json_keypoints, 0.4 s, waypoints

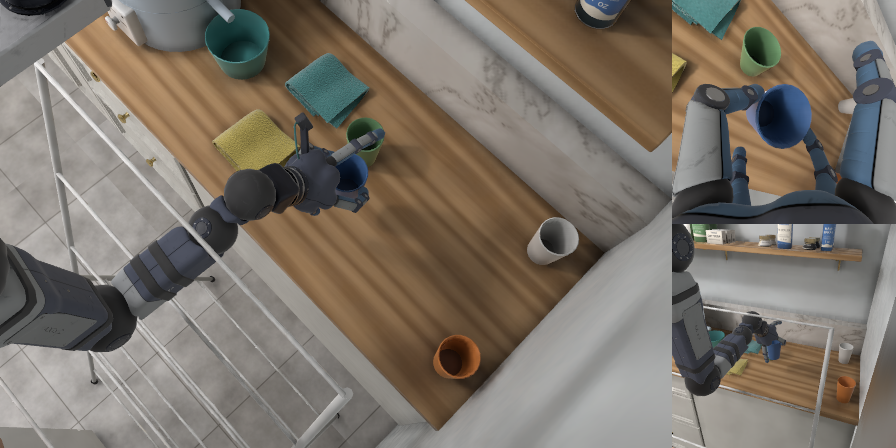R 465 -47 181, 70 -7 -71, -9 -100 0, 67, tips 0 -41 147, 95 0 143, 0 42 147, -95 0 143. Base. Camera 142 -329 1150, 24 22 -94, 72 -69 2
{"arm": {"points": [380.8, -38.7, 266.1, 469.4, -3.7, 181.2, 461.2, -90.1, 181.3], "thumb": [0.0, -41.0, 146.5], "index": [94.7, 0.0, 142.8], "middle": [0.0, 41.8, 146.5], "ring": [-95.5, 0.0, 143.0]}, "base": [0.0, 0.0, 0.000]}

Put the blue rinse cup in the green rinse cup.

{"arm": {"points": [466.0, -6.0, 292.7, 550.3, 29.1, 206.9, 549.4, -43.2, 206.9], "thumb": [0.0, -31.6, 144.5], "index": [90.0, 0.0, 145.2], "middle": [0.0, 27.7, 143.5], "ring": [-94.6, 0.0, 143.5]}}
